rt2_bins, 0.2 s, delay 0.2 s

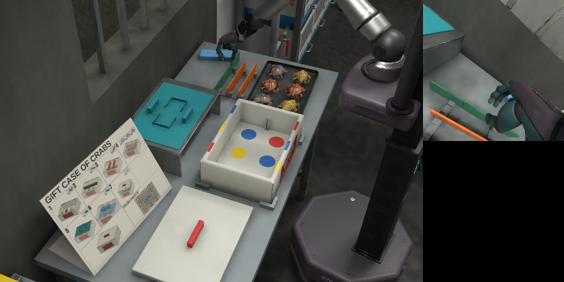R 697 -1 126, 0 0 -100, 98 18 0, 20, tips 15 29 124, 24 64 125, 6 64 125, -10 40 66, -21 39 60. Base. Camera -289 1613 1429, 40 -61 -69, -83 -55 0

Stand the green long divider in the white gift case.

0 128 128 120 128 128 130 202 128 128 128 128 128 128 128 128 128 128 128 128 128 128 128 128 128 128
